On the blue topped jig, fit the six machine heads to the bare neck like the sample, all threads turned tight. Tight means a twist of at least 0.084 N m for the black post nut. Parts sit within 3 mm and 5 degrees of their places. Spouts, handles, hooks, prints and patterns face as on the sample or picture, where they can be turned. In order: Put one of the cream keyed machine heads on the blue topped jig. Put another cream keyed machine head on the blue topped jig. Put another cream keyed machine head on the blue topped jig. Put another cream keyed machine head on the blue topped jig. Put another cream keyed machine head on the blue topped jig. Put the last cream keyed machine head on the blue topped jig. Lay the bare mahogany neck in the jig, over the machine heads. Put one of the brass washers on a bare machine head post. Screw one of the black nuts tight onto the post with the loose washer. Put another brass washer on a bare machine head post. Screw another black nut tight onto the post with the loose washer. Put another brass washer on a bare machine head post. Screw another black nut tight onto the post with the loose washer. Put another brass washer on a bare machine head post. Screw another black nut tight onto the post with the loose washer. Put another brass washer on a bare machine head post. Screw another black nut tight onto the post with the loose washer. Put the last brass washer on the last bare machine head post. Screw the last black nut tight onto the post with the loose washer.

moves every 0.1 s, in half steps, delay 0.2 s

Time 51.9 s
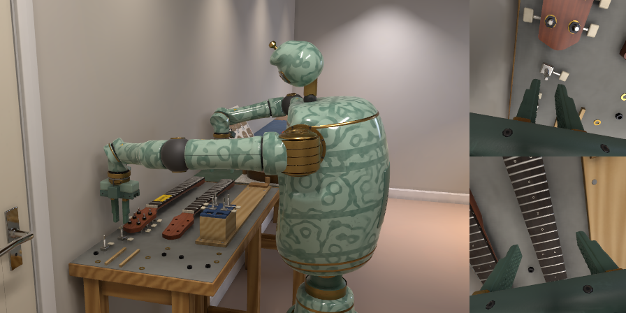C512 R487622751500600500596500472076e558553746 L412630625500600500595500469022e462565573

hold
L500502504
L498506508
L498518508
L500530506
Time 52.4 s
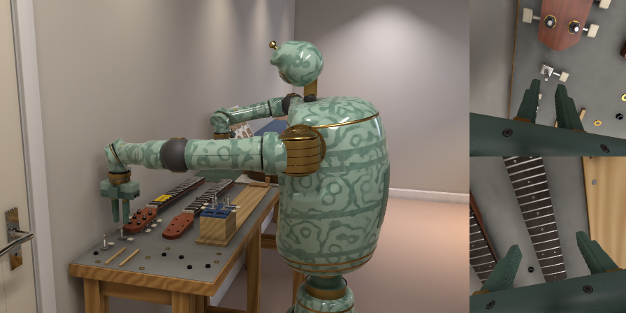C512 R487622751500600500596500472076e558553746 L412630626500600500595500469022e462565574

L502536504
L500534500
L500526500
L500516500
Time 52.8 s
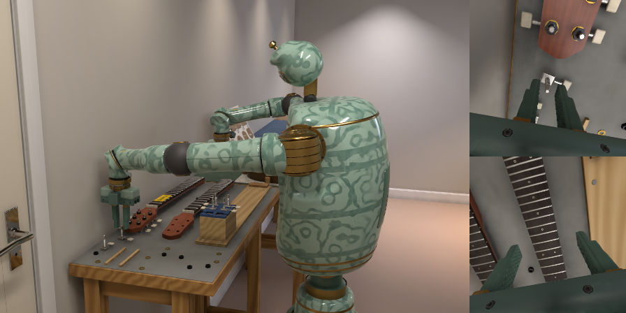C512 R487622751500600500596500472076e558553746 L412636627500600500595500469022e464569578

hold
L502502498
L502500498500500500478
hold
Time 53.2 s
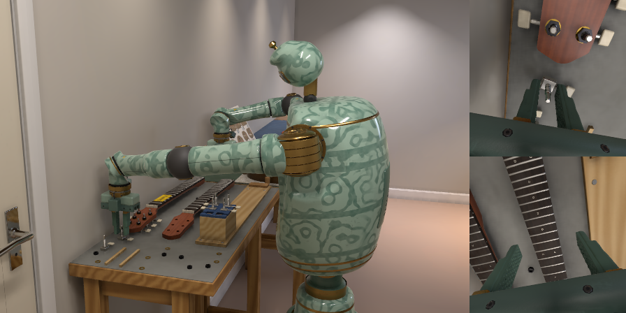C512 R487622751500600500596500472076e558553746 L412640627500600500595500469022e465572580

hold
hold
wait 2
L500488500
L504474500500504500500
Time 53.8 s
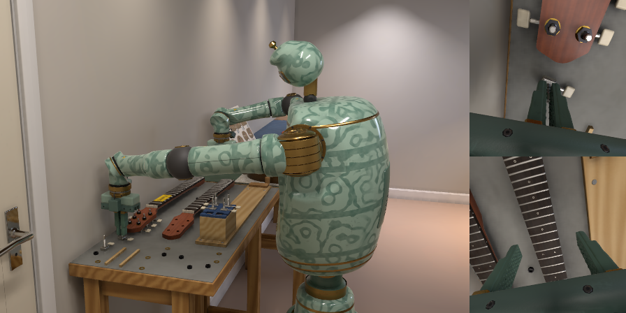C512 R487622751500600500596500472076e558553746 L412641627500600500595500469006e465572579

L524462500500528500500e480468456
L546456498500556500500e474462436
L566458496500580498500e480468432
L578458498500596498500e486476440
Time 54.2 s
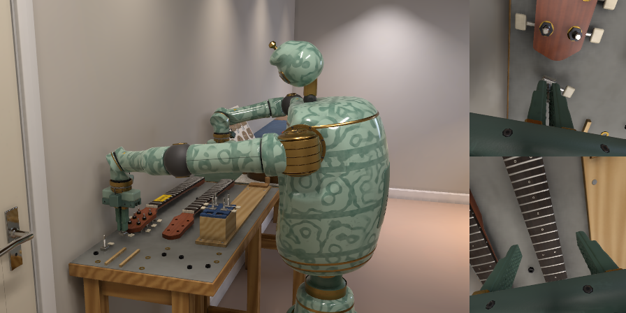C512 R487622751500600500596500472076e558553746 L414636627499600500592501461006e463568575

L584460498500602498500e492482446
L584460498498602498500
L584460498498602498500
L586462498500602498500
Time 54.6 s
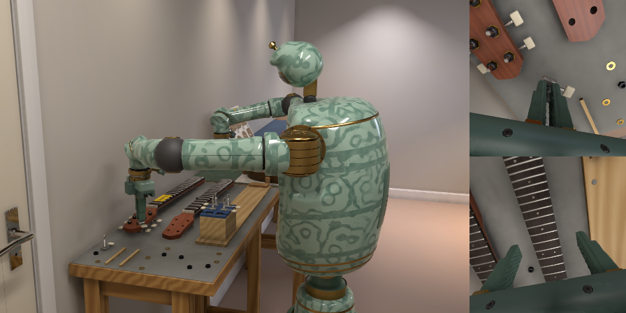C512 R487622751500600500596500472076e558553746 L430627626499600500547500412006e460562560

L586462498500604498500
L584464498498604498500
L584470498498602498500
L584478500500602498500
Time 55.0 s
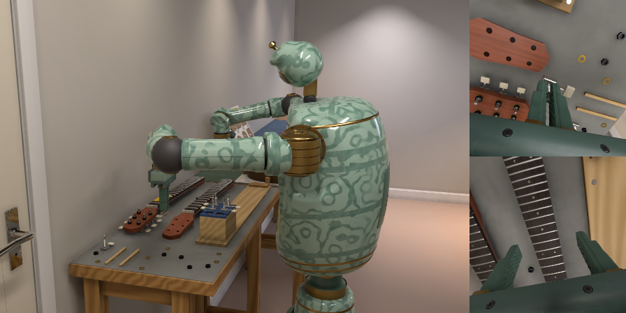C512 R487622751500600500596500472076e558553746 L448619626499600500471500404006e459561554

L584484498500604498500
L584488498498602498500
L578494500498594500500
L568500500500580498500
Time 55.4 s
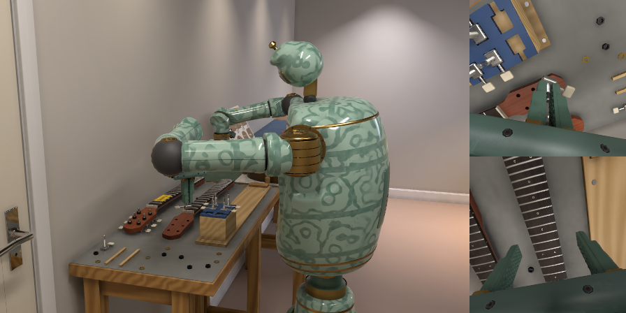C512 R487622751500600500596500472076e558553746 L466614625500600500412500452006e459562553

L544506498500552498500
L522512498500526498500
L510510500500510500500
L504502500
